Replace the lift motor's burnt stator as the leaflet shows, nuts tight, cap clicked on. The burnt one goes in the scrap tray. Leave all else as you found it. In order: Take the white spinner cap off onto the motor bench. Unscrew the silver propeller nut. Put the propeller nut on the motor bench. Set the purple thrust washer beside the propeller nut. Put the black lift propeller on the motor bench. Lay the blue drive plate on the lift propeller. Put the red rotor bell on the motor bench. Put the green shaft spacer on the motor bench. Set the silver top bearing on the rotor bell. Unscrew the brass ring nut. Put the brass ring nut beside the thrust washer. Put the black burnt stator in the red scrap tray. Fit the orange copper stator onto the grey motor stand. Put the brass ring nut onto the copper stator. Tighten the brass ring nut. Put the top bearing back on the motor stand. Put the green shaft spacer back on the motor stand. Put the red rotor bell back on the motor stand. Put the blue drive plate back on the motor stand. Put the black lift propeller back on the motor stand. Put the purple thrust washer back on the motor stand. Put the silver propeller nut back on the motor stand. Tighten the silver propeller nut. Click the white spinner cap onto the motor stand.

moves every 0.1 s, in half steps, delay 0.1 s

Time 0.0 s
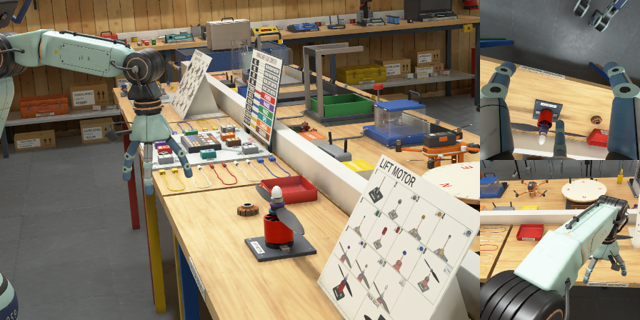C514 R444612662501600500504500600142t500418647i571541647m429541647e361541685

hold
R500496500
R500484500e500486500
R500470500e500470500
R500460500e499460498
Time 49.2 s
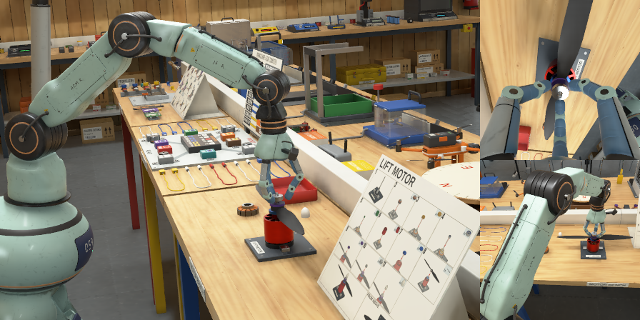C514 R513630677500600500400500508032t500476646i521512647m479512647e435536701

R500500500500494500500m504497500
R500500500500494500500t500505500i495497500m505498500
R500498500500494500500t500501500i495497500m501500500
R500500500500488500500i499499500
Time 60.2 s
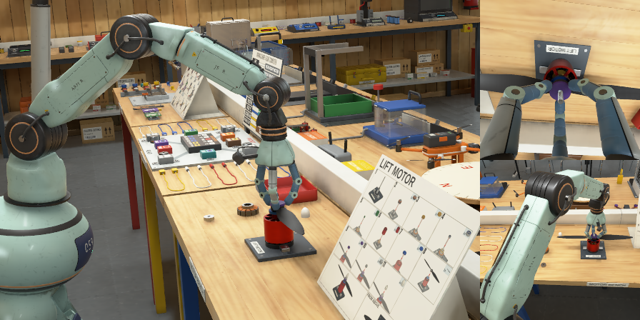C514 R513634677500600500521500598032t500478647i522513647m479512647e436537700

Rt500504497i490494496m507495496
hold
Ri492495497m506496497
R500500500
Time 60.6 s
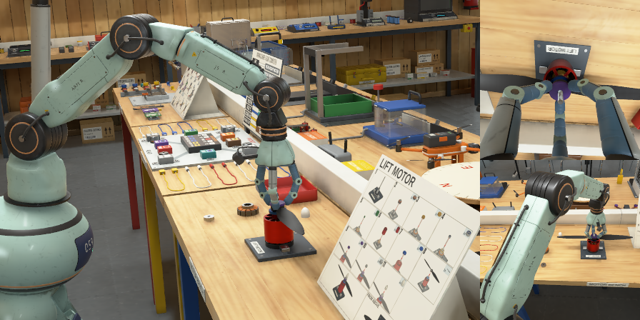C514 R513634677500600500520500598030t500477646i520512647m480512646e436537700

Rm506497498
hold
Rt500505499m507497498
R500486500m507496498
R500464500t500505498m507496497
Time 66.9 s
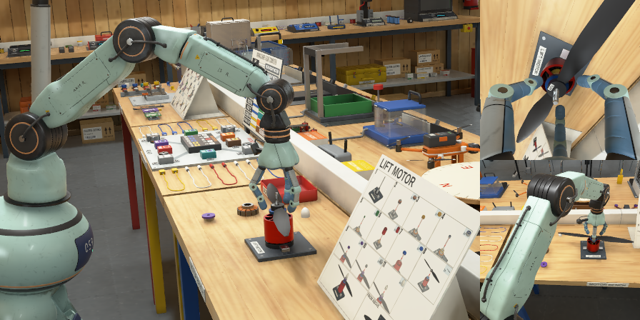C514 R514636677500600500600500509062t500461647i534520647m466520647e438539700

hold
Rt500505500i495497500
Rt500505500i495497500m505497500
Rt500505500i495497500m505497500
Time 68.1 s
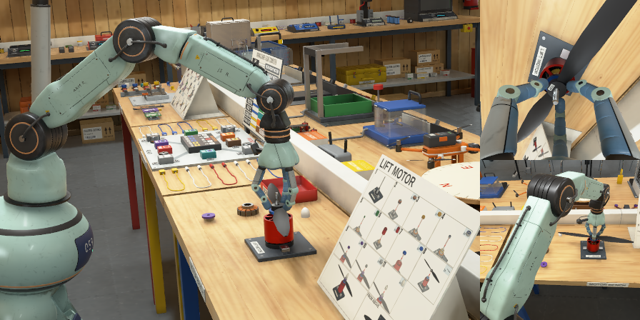C514 R514636677500600500600500509030t500470647i517510647m483510647e438539700

Ri499499499m505497499
R500500500m505497500
Rt500504499i495496498m503498499
Rt500508498i490494496m506496497
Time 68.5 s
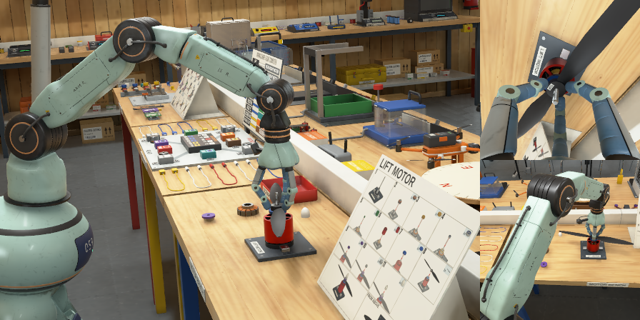C514 R514636677500600500600500509027t500470647i516509647m486508647e438539700

hold
Rt500506498i492495496
hold
Rm506497497
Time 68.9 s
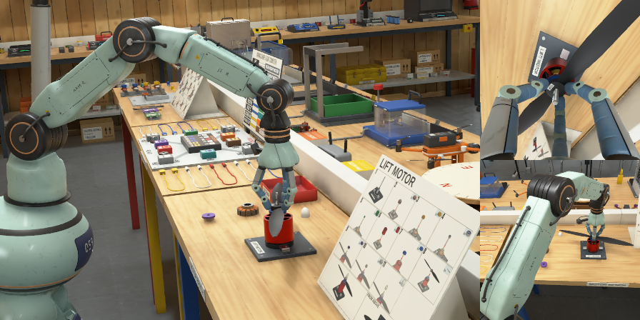C514 R514636677500600500600500509025t500471647i514509647m486508647e438539700

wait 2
R500478500
R500454500
R500438500t500506498i494494497
R500436500
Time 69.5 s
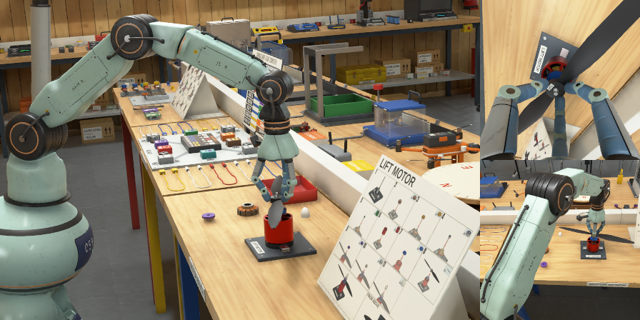C514 R514627677500600500600500509025t500471647i513509647m486508647e436536701

R500442500
R495454497
R466478492500496500500
R435498485500492500500
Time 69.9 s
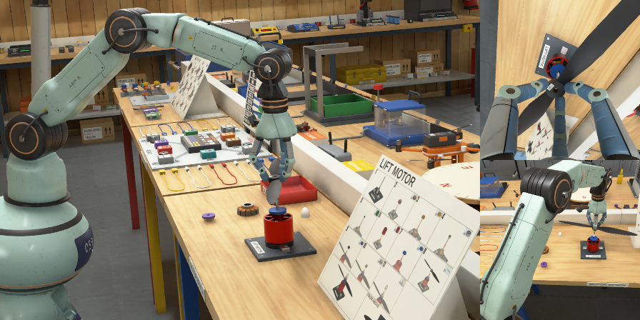C514 R513618677500600500600500509025t500471647i514509647m486508647e433533701

R419504481500492500500
R418510479501492502500t500507498i493493497m506497497
R425534479501492502500t500508497i493493496m507497496
R434560483500490500500i492492495m508496496
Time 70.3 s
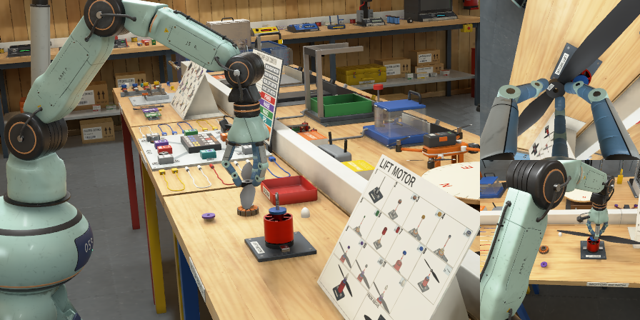C514 R496620673500600500599500515025t500471647i514509648m486508647e423523701

R450580488498490501500
R466590492499490503500
R477598494501490502500
R486596496500490500500
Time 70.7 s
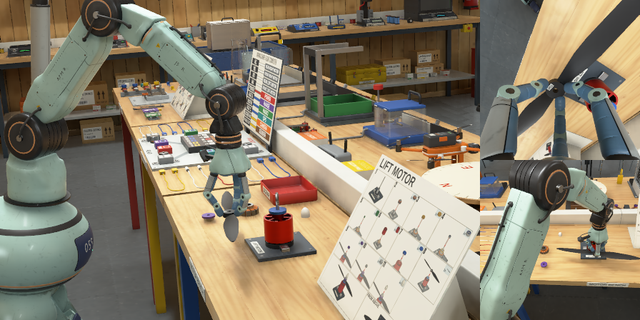C514 R486638670500600500597500523024t500471647i513508647m487508646e422523699

R493588498500492500500
R498574501
R501556502
R500536500
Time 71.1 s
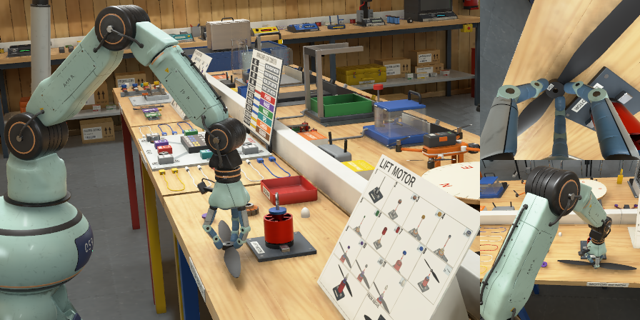C514 R485658670499600500596501527024t500471647i513508647m487508646e431533695

R500516500t500507498i494493496m506496497
Rt500506498i495494497m504497498
hold
R500500500
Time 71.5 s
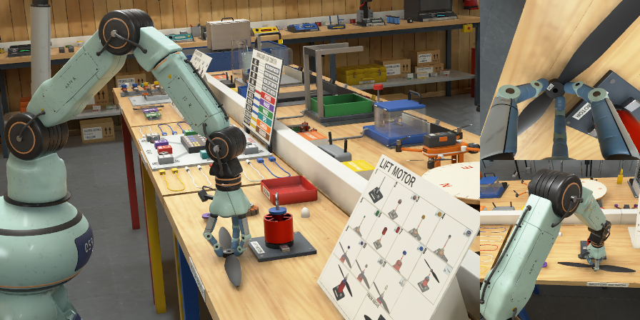C514 R485660670500600500596500527025t500470647i513508647m486508646e432534695

Rt500505499i496495498m503498499
Rt500502499i499498499m501499499
R500498500t500499500i501501500m499501500
Rt500497500i503502500m497502500
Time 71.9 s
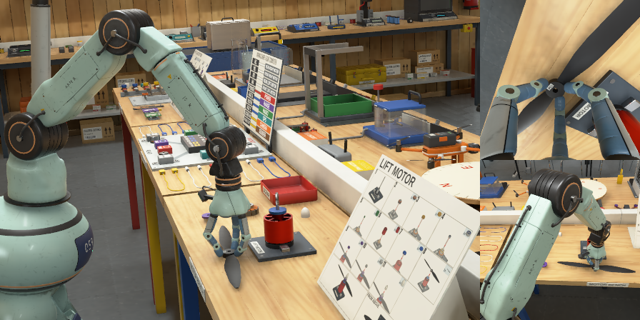C514 R485660670500600500596500527026t500470647i514508647m486508647e432534695

R500494500t500495500i504503500m496503500
R500474500t500487500i518510499m484509500
R500450500t500491500i516509500
R503422501500502500500t500498500i513506500
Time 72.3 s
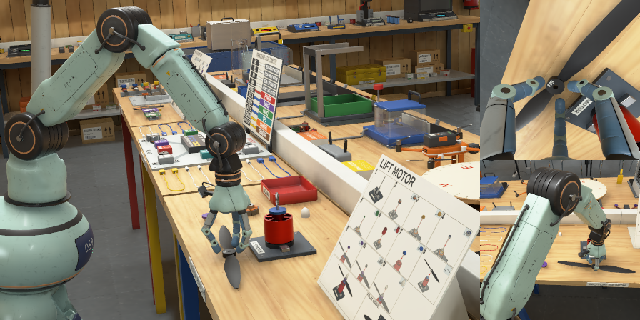C514 R485654670500600500596500527051t500459647i526516647m475515647e429530696

R507406502500506500500t500505500i505502500
R516398503500506500500
R525402505500506500500
R541410510501506502500
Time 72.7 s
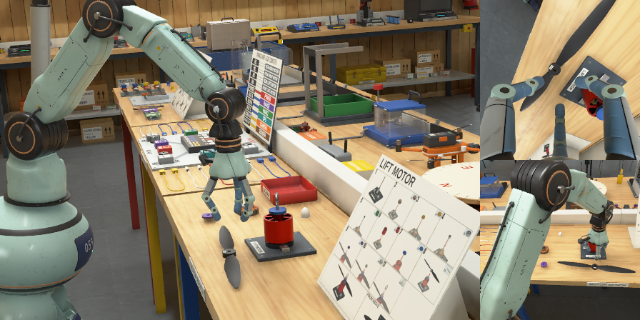C514 R488632671501600500597499523056t500464647i531518647m469518647e421522700

R555424514501504502500
R570452518500504500500
R577482520500506500500
R582496521500506500500
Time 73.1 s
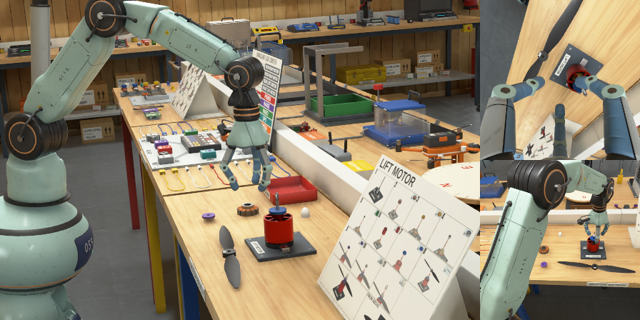C514 R502621674500600500598500519056t500464647i531518647m469518647e426526701

R575500521500504500500
R546520513
R516546505
R500564500
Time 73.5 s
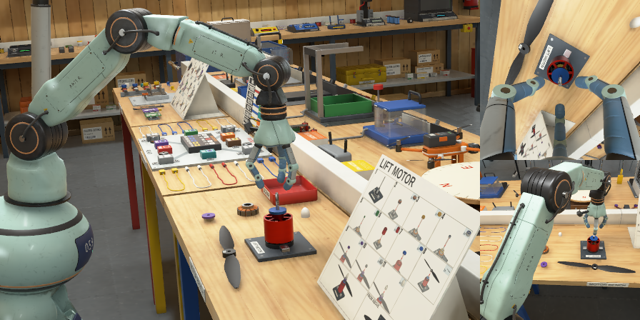C514 R513625677499600500599501517056t500464647i531518647m469518647e435535701

R497572499
R499558498
R502540499
R500518500
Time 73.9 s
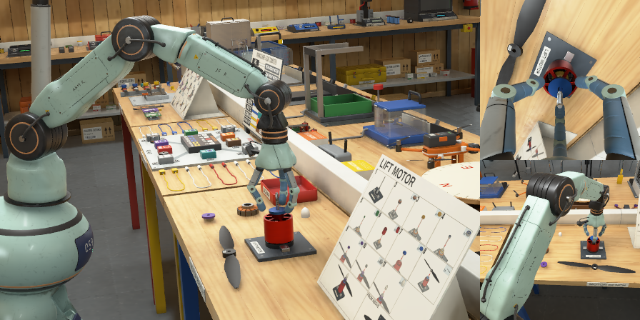C514 R513637677499600500599501517056t500464647i531518647m469518647e437538700

R498506501
hold
hold
Rt500506500i495497500m504498500
hold
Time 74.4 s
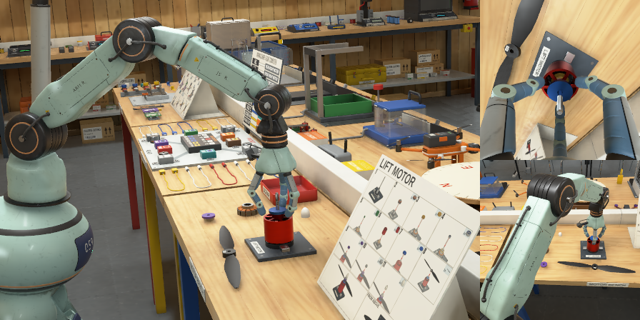C514 R513639677500600500599500517055t500464647i531518647m469518647e438539700

Rt500506500i495497500m504498500
Rt500506500i495497500m504497500
Rt500506500i495497500m504497500
Rt500506500i495497500m504497500
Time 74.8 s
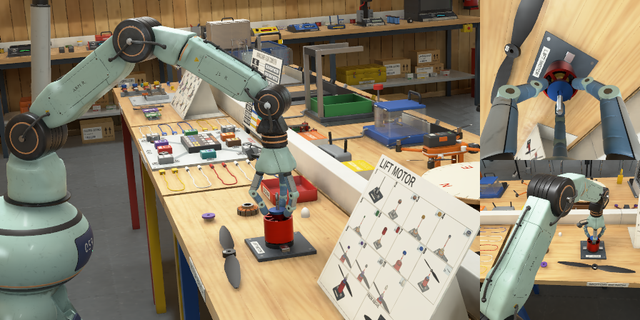C514 R513639677500600500599500517042t500472647i525514647m474515647e438539700

Rt500501499i495497499m504498500
Ri499500499m504498500
Rt500503499i498499499m501500500
Rt500507498i494497498m504498498
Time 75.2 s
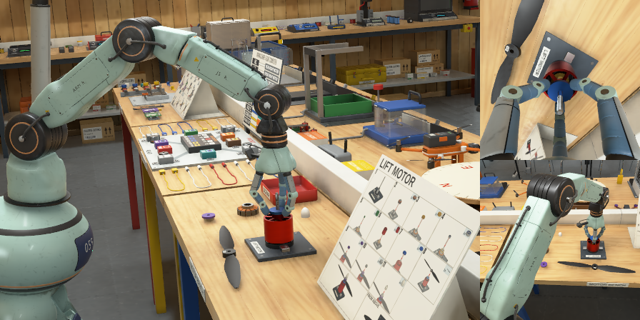C514 R513639677500600500599500517038t500473647i523513647m477513647e438539700

Rt500511497i489494496m508496496
Rt500508497i491495496m507496497
Rt500508498i492495497
hold
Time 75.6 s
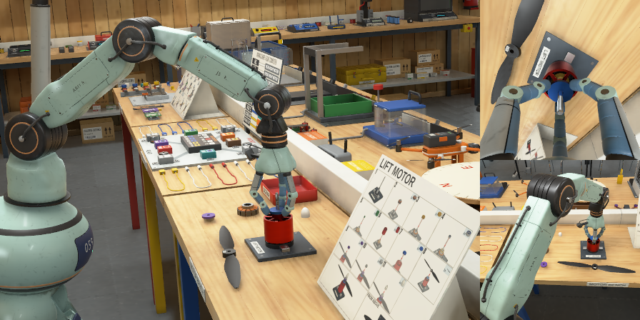C514 R512639677500600500599500517035t500474647i522513647m478513646e438539700

hold
R502478499
R502454499
R500438500
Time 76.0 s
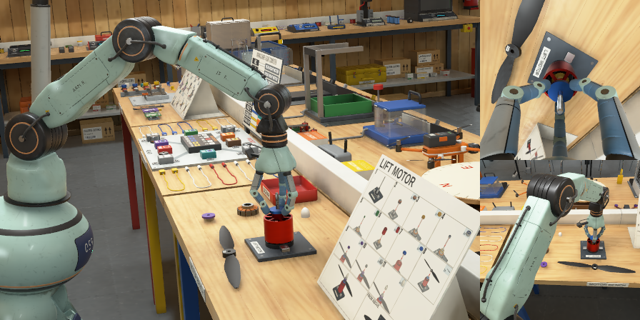C514 R513635677500600500599500517036t500474648i523512647m478512646e436537700

R502434499t500509496i490495496m507496497
R502438499t500510496i489494496m509495497
R496446499
R470468492t500506498i492494497m507496498
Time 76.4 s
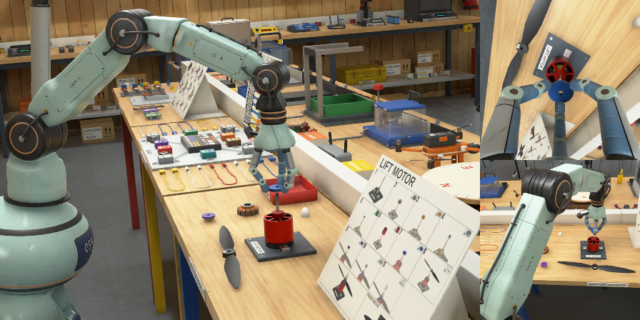C514 R513622677500600500599500517035t500475647i522513647m477513646e433533701

R443490484
R430500482500498500500
R427504481t500507498m508495497
R425524481500498500500t500508497i491494496m509494496
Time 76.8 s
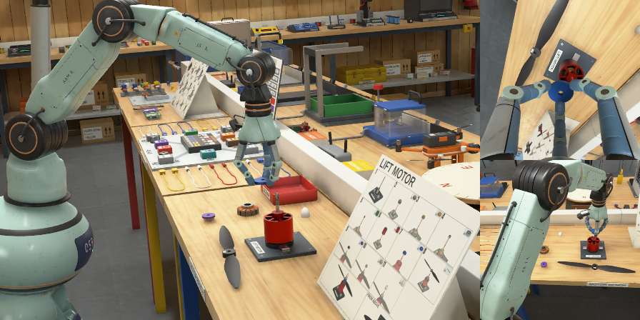C514 R500620674500600500598500518035t500475647i522513647m477513647e423523702

R427548481501496502500t500509497i490493496m510494496
R441572485t500507498i492495497m507496497
R457588488501498502500i491494497m508495497
R475596493500496500500t500508497i490494496
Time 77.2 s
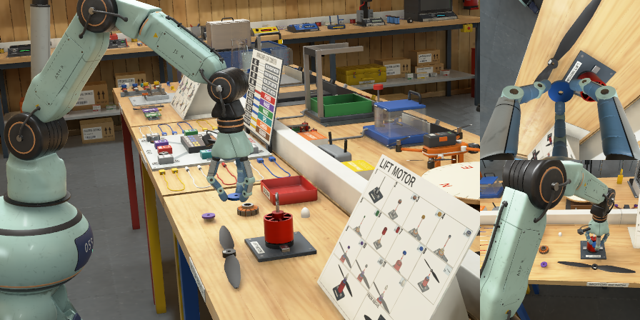C514 R486632670500600500598500520035t500475647i522513647m477513646e421522699

R486594496t500509497i489493496m510494496
R491586499t500509496
R497574499
R500556500
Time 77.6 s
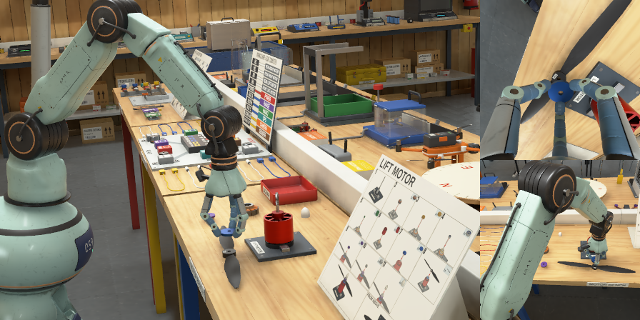C514 R483650670500600500598500521035t500475647i522513647m477513646e426528696

R501536502
R498516501t500507498i490494496m508494497
R500506500t500506498i492495497m507495497
R500500500
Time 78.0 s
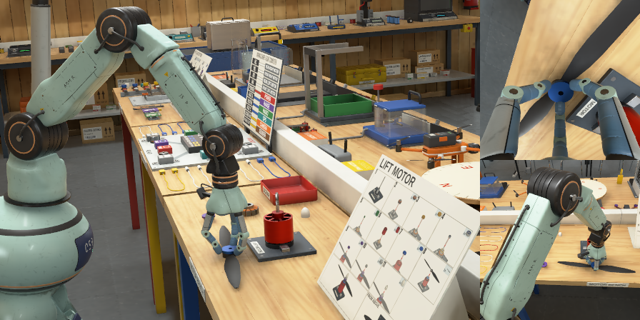C514 R483659670500600500598500521035t500475647i522513647m477513646e430532695

hold
hold
R500502500
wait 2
Rt500505499i494496498m506497498
R500500500t500502499i498499499m502499499
Rt500499500i501501500m499501500
R500496500t500497500i503502500m497501500
R500476500t500495500i504502500m496502500
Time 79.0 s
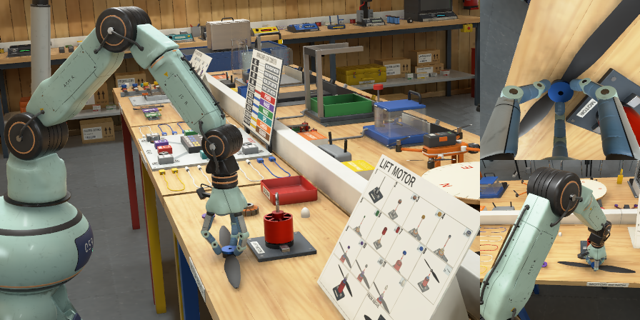C514 R483659670500600500598500521037t500474647i523514647m476513646e430532695

R502452499t500482499i514508499m485508500
R503428501500506500500t500477499i519511499m481511500
R507410502500512500500t500482499m485509500
R516404503500514500500t500491500i510505500
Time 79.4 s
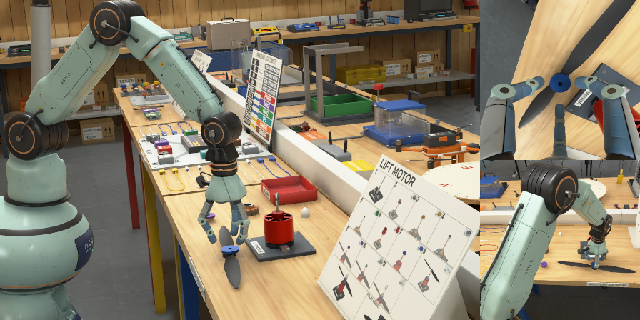C514 R484646670501600500598499518072t500455647i537522647m462521647e423525698

R523408506501516502500
R540412508501516502500
R555424514500514500500m499501500
R573448519500514500500
